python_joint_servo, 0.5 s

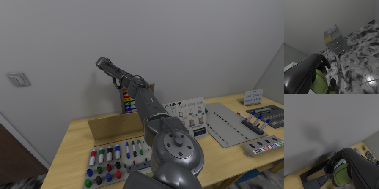R joints 90 54 -68 42 35 -104 84, 501 -656 326, 0 -1 -100, -30 -95 1, 23, tips 15 28 124, 24 66 125, 6 65 125, -10 43 56, -22 42 51. L joints 101 71 -85 77 62 -85 52, 521 566 351, -2 -3 -100, -66 -75 4, 19, tips 17 -23 106, 17 -71 108, 6 -44 74, -10 -40 66, -21 -39 60. Torso joints 468. Base. Head -66 31. Camera 60 -82 680, 34 -78 -52, -92 -40 0
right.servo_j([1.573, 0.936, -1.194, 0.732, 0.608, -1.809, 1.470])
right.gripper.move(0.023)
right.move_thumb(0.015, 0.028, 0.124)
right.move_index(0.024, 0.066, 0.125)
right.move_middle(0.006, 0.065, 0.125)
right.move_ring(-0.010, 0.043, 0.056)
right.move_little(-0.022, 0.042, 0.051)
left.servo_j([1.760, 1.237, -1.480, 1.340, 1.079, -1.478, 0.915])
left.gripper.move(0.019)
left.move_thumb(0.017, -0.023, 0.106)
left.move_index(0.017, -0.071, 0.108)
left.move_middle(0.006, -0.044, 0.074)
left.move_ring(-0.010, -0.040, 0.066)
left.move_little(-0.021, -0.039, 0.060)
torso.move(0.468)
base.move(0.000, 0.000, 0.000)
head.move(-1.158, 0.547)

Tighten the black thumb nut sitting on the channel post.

right.servo_j([1.573, 0.935, -1.193, 0.731, 0.609, -1.809, 1.470])
right.gripper.move(0.034)
right.move_thumb(0.015, 0.022, 0.124)
right.move_index(0.024, 0.071, 0.125)
right.move_middle(0.006, 0.070, 0.125)
right.move_ring(-0.010, 0.044, 0.055)
right.move_little(-0.021, 0.041, 0.051)
left.gripper.move(0.020)
left.move_middle(0.006, -0.044, 0.073)
left.move_ring(-0.010, -0.041, 0.065)
head.move(-1.155, 0.547)
